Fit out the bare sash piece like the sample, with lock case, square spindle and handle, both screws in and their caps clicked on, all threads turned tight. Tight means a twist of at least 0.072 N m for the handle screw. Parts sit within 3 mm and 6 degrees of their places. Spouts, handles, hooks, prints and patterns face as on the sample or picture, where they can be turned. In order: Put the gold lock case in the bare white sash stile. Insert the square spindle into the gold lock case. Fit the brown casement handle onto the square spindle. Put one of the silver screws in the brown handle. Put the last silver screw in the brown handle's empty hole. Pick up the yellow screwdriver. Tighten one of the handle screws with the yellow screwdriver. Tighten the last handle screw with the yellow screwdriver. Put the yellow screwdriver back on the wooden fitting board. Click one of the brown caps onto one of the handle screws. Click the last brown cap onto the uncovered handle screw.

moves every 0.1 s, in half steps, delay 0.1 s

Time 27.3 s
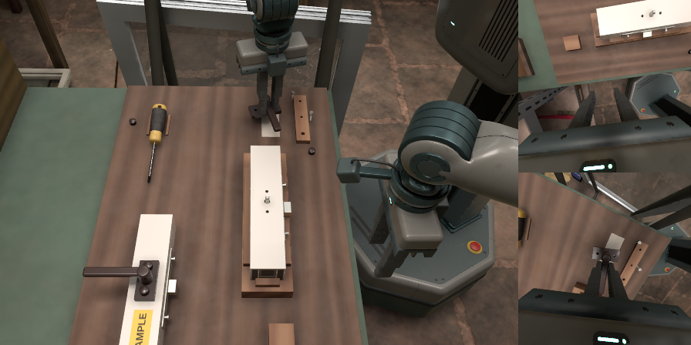C554 R507678423500600500597500524015e495579500 L549659327500600500497500600044e629589298

R490420388500594500500e533450400
R490426385498596501500e534458396
R489432383498598501500e538466393
R489438383498598501500e542470392
R490444385498598501500e547476389
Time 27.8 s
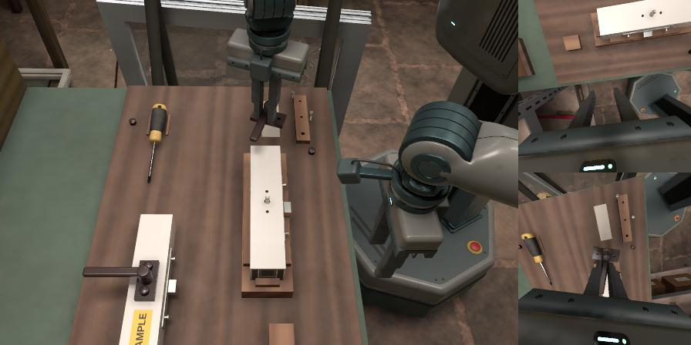C554 R505662400500600501592500462015e501569481 L549660327500600500497500600044e629589298

R490452385498598501500
R487458385498598501500
R487466385498598501500
R488484389498594501500
R492504397500588503500
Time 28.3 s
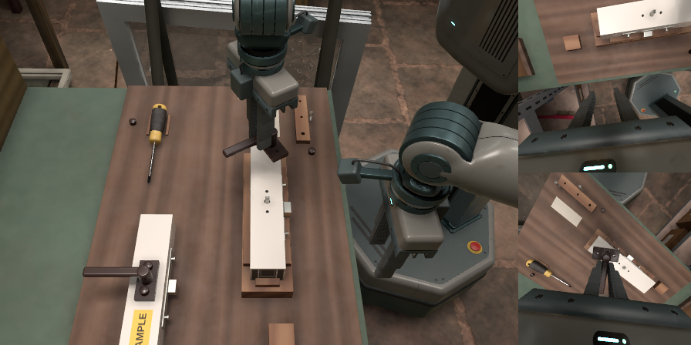C554 R503653377501600500547500412015e511565459 L549660327500600500497500600044e629589298

R494526418500572503500
R494544448498546501500
R497542477498524501500
R499530496
hold
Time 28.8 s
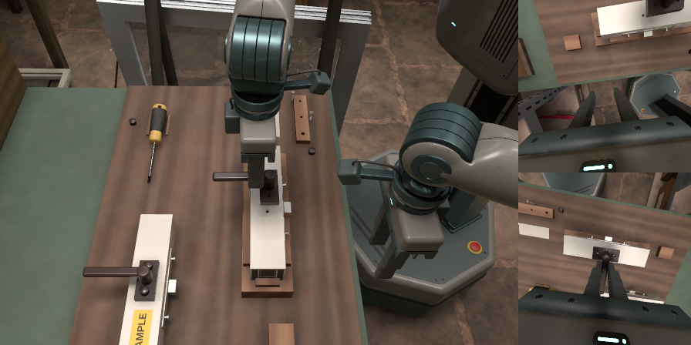C554 R501658361500600500503500400015e518572443 L549660327500600500497500600044e629589298

R502502503
hold
hold
hold
hold
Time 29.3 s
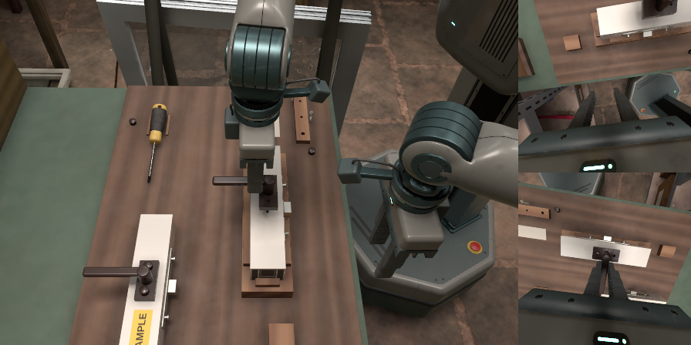C554 R501660360500600500502500400015e518573443 L549660327500600500497500600044e629589298

R501496504
R501496507
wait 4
R501498502
R501502502
R501506502
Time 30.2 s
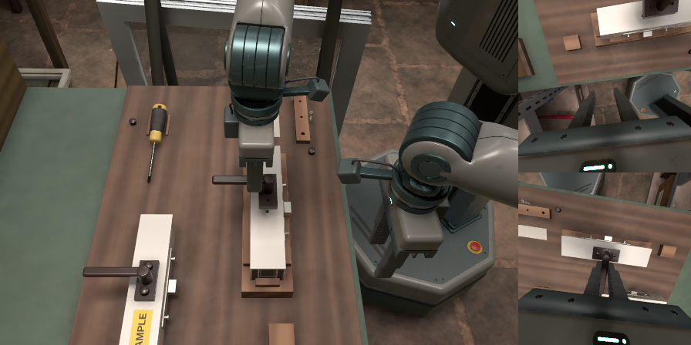C554 R501660361500600500502500400015e517572443 L549660327500600500497500600044e629589298

R500510503
R500512503
R501512504
R502512503
R502512503
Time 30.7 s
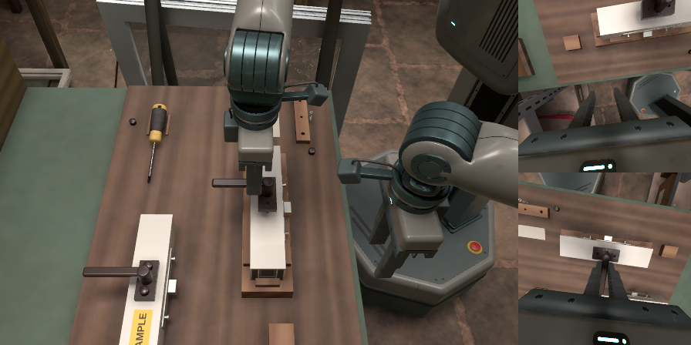C554 R501662361500600500502500400015e517574443 L549660327500600500497500600044e629589298

R501512504
R501512504
R501514504
R500516503
R500516503
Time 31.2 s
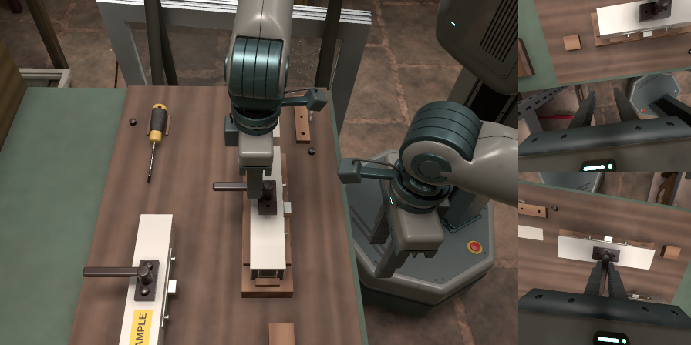C554 R501665361500600500502500400015e516575442 L549660327500600500497500600044e629589298

R500516503
R500516503
R500518503
hold
R500498503500500500500
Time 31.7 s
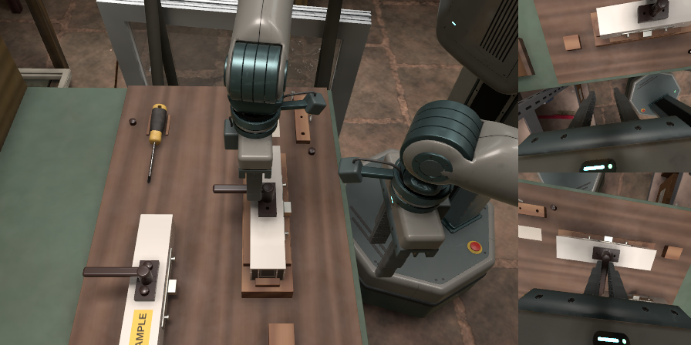C554 R501666361500600500502500400015e516576442 L549659327499600500497500600044e629589298

hold
hold
hold
hold
hold
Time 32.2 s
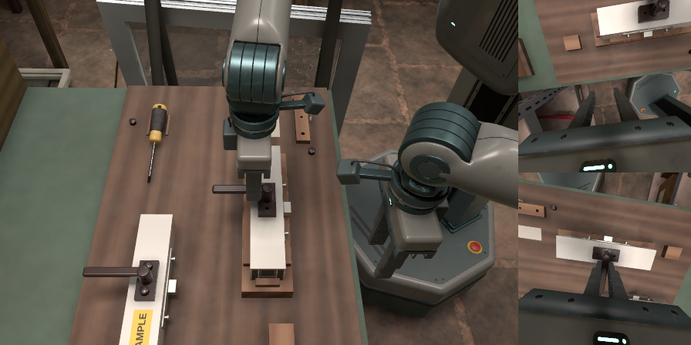C554 R501666361501600500502500400015e516576442 L549660327500600500497500600044e629589298

R501500504500500500521
hold
hold
R502498503
R502492503 L501498507
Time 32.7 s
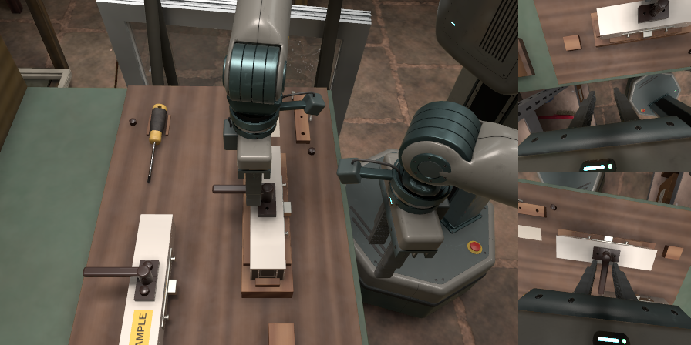C554 R501667361501600500502500400036e516576442 L549660327500600500497500600044e629589298

R499470506 L496502534500504500500
R495446517 L490506567500508500480
R477436554 L482510609500518500500
R458442598 L477512641500530500500e414488533
R441464634 L473512662500542500500
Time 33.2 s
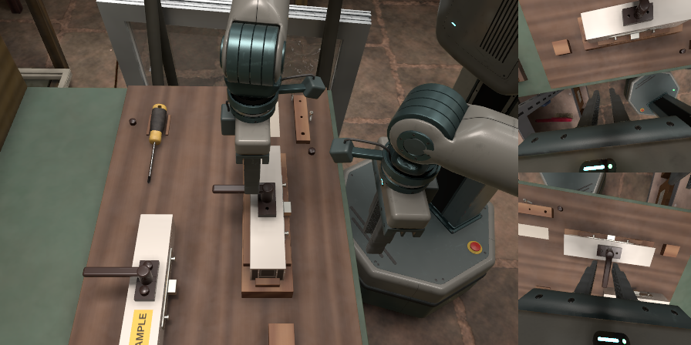C554 R499659365500600500502500400036e516572445 L547661338499600500503500600024e625589299

R432484652 L472512671500548500500
R430502659 L472512671500554500500
R431512660 L473514668500560500500
R430514659e448514644 L473512668500564500500e376498579
R431514655e455520639 L474514669502566499500e377502590
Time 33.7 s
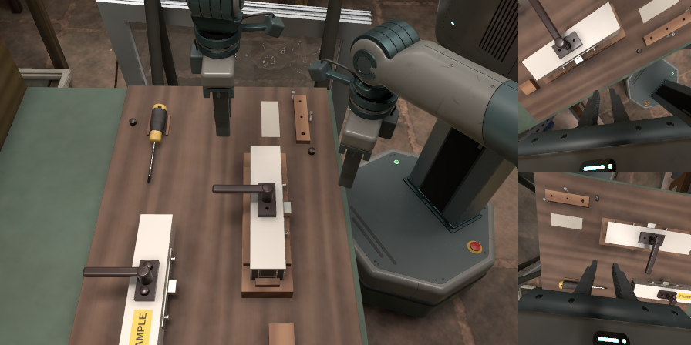C554 R485658395500600499502499400036e506566472 L541664371499600499538501593024e602586310

R441512634e468522617 L472514671502568499500e378504597
R455508605 L472518671502570499500e381514605
R474502564501500502500 L473520668501572502500e386518614
L476526665501572502500e393524619
L476534660501572502500
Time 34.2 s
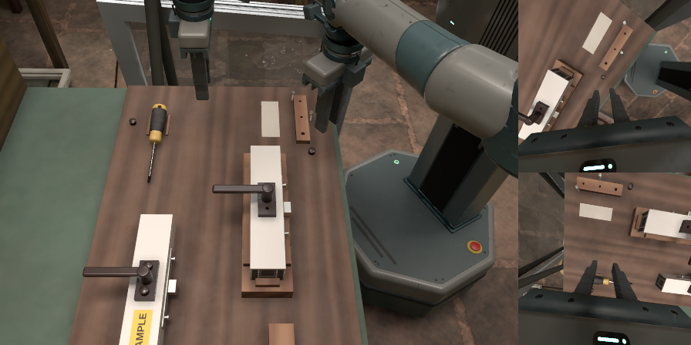C554 R475660417500600499502499400036e500568495 L535667405500600499577501564024e578587330

L478542648501568502500
L485550612502552499500
L490552574503534500500
L496540537501518502500
L501522514501508502500
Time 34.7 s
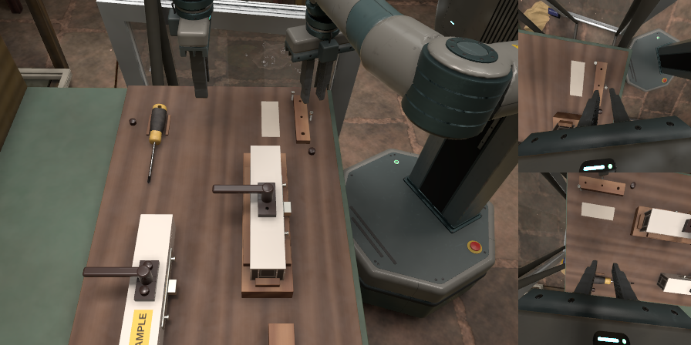C554 R474660418500600500502500400036e500568496 L531677430500600499595500531024e561594351

hold
L503500500
hold
hold
hold
hold
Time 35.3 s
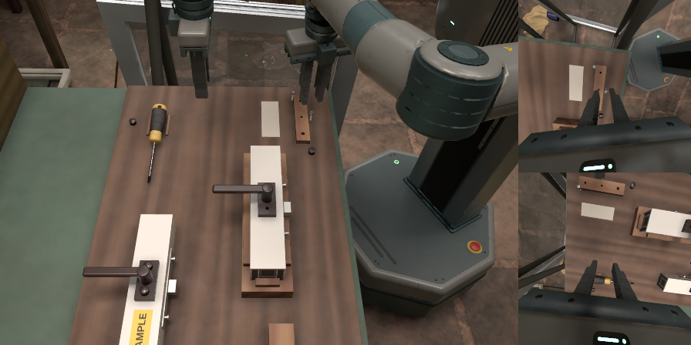C554 R474660418500600500502500400036e500568496 L531679431500600500596500529024e560596353

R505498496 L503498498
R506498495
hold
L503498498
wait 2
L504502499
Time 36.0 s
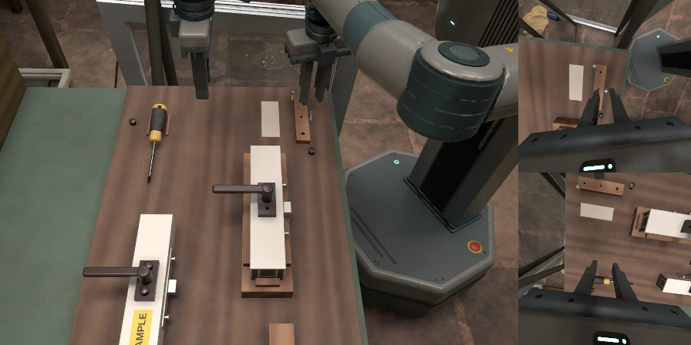C554 R475660417500600500502500400036e500568495 L531679430500600500596500529024e560596353

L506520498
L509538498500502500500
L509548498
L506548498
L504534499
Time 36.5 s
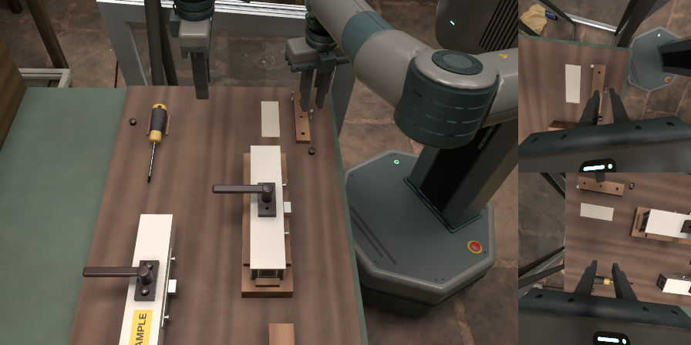C554 R475660417500600500502500400036e500568495 L532684430500600499596500528024e560599352

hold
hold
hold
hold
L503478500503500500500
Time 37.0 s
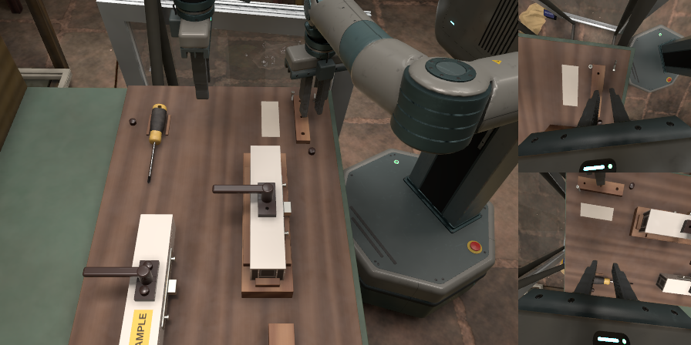C554 R475660417500600500502500400036e500568495 L532688430500600499596500528024e559602352

L502458503507502499493
L507452518530510502500
L512460534555520502500
L516474546579528503500
L517480550592532506500e579642378
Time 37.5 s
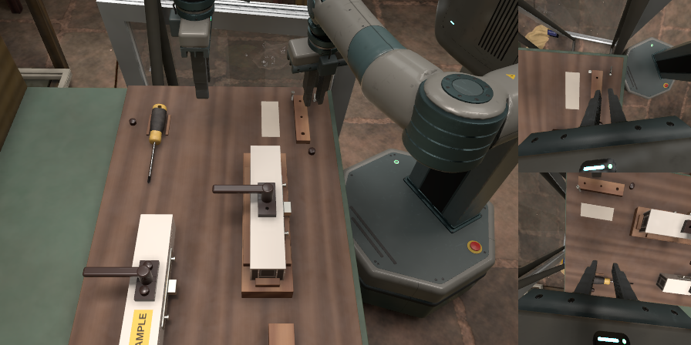C554 R475660418500600500502500400036e500568495 L533681434500598517598496521017e562603346

L517484553597532512500
L516486552595528516500
L514498540577522516500
L508508527556514512500
L506512513
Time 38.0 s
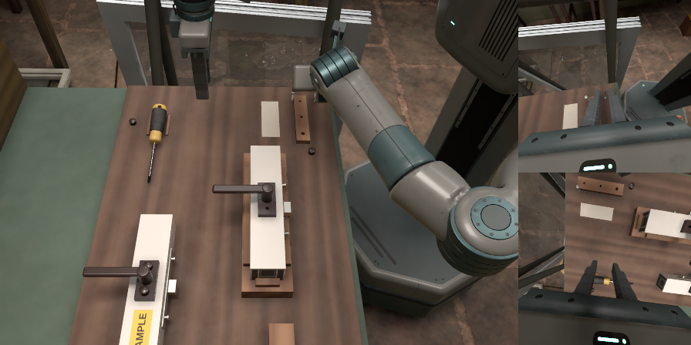C554 R475660417500600500502500400036e500568496 L536679443503571570600498498017e579634326

R501498502 L503508507
hold
hold
hold
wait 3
L502498503
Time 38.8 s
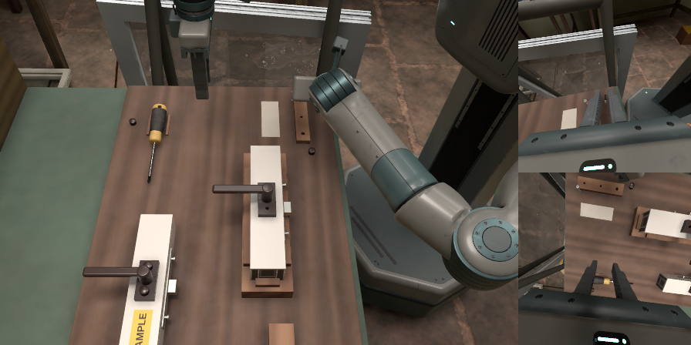C554 R475660417500600500502500400036e500568495 L536681445503564577600500496017e583643324

hold
hold
hold
hold
L503512500
L503526500
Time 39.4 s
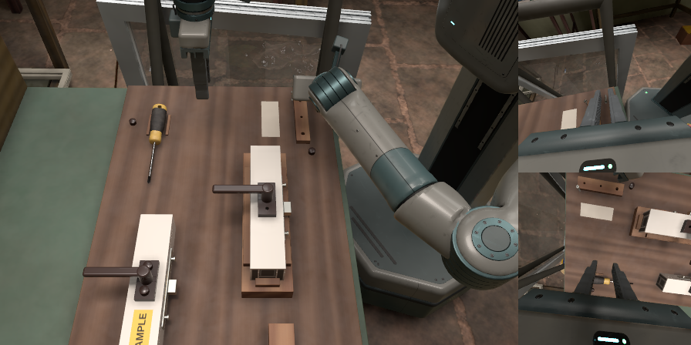C554 R475660417500600500502500400036e500568495 L536681445503564577600500496017e583643324

L503536500
L503538500
L503538500
L503534500
L500524500
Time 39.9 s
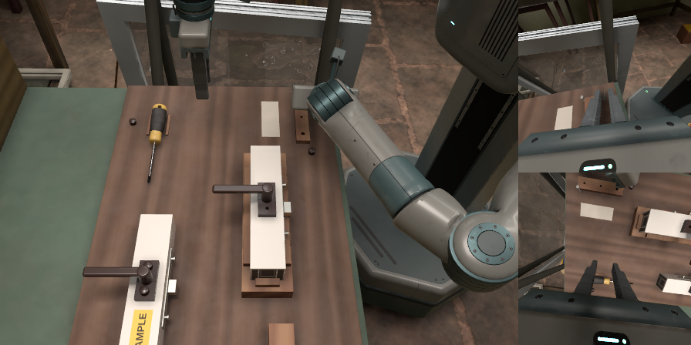C554 R475660417500600500502500400036e500568495 L536688445503564577600500496017e584647325

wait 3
L503498500
hold
L504498502
L502498503
L502498506500500500483
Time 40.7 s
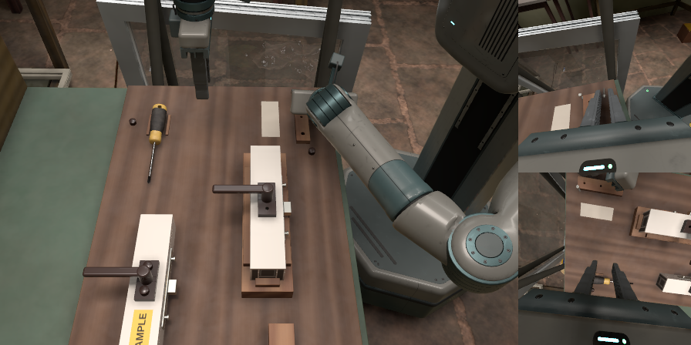C554 R475660417500600500502500400036e500568495 L536690445503564577600500496017e585649325

hold
hold
hold
R497498510e492516506 L502486499
R487498526e486528527 L502462496
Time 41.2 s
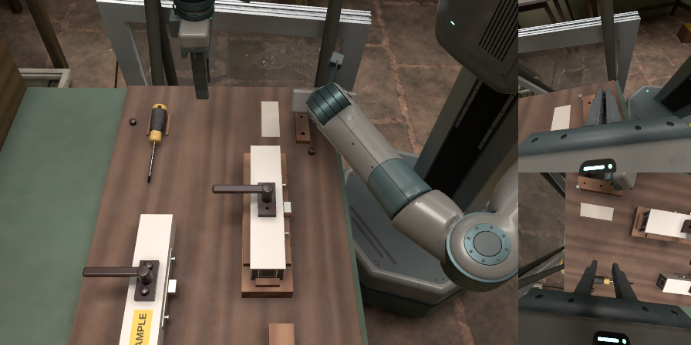C554 R475660417500600500502500400036e500568495 L536690446503564577600500496007e584649326

R475498548e483534547 L494438479490500500500
R464498570 L484424451472500500500
R460498575 L471422418453500499500
R465498569 L461426393440498499500
R476498547e495512529 L455432377430498499500e463328514
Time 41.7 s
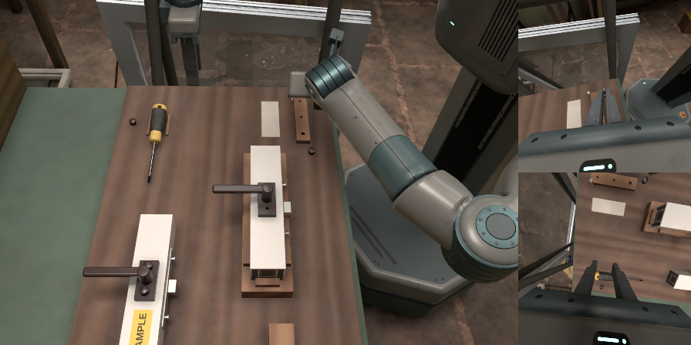C554 R469660428500600500502500400036e498572505 L533678437503575566600499496007e581636324

R489498524e497506512 L452438367426498500500e466330527
L449440359423498500500
L448444355422498501500
L447446350419498501500
L447448350417498502500
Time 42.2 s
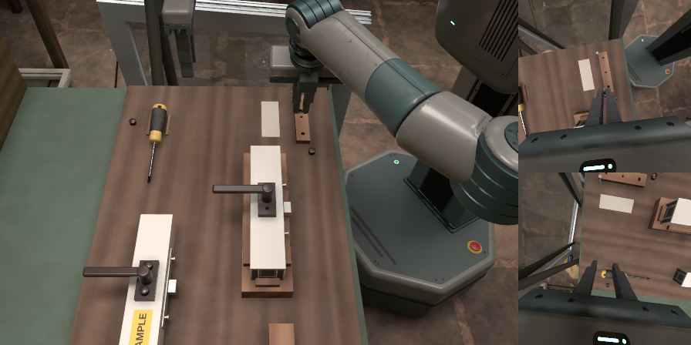C554 R466660432500600500502500400036e497573510 L522667410502598521600498498007e574603329

R503496500 L447450348417498502500
L446454346416498503500
L446464349418498504500
L450478358421498504500
L460500386436498503500
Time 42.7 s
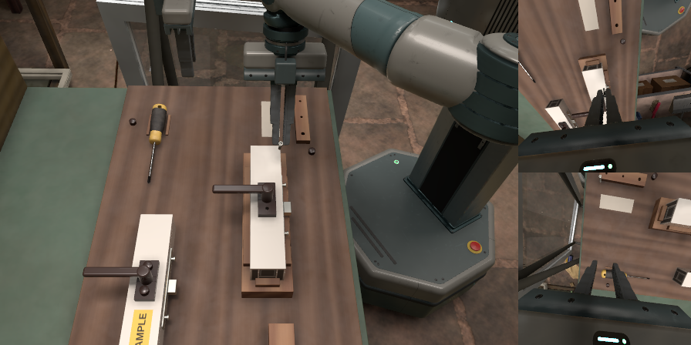C554 R466660433500600500502500400036e497573510 L511658380502594466600499501007e570584341

L474522426457500501500
L487532462478500502500
L498526484
hold
hold
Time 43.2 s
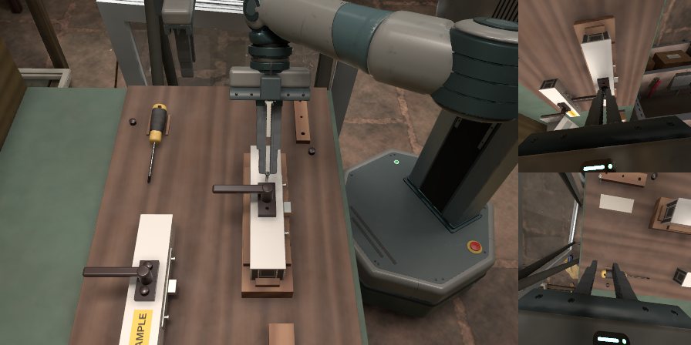C554 R466660433500600500502500400036e497573510 L507661368501583445600500502007e566583348

L503502500500500500500
hold
hold
L503500500
L503504500
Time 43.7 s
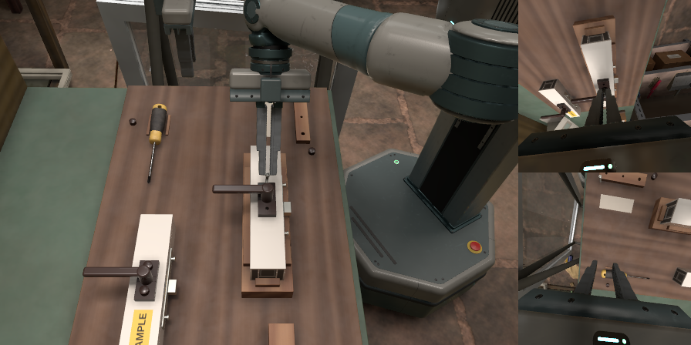C554 R466660433500600500502500400036e497573510 L507662368501583444600500502007e565584348

L503508500e495504507
L504512499
L503512500
L503512500500500500500
L504514499
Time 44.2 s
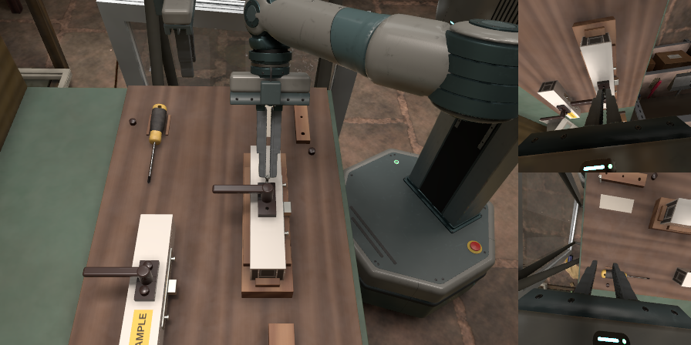C554 R466660433500600500502500400036e497573510 L507664368501583444600500502007e565584349

L503514498
L503514498
L503498500
hold
hold
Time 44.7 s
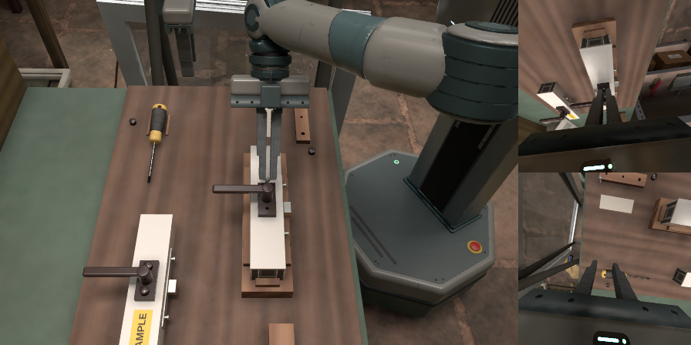C554 R466660433500600500502500400036e497573510 L507666368501583444600500502007e565585349

L503498498
hold
hold
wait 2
L502494499
hold
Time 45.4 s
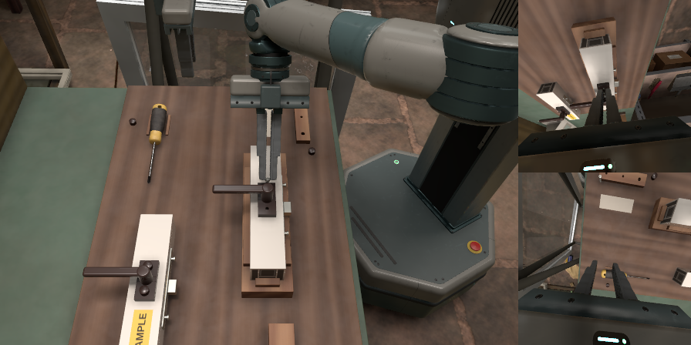C554 R466660433500600500502500400036e497573510 L507666368501583444600500502007e565585349

hold
L503500498
L503506498
L504510499
L503512500
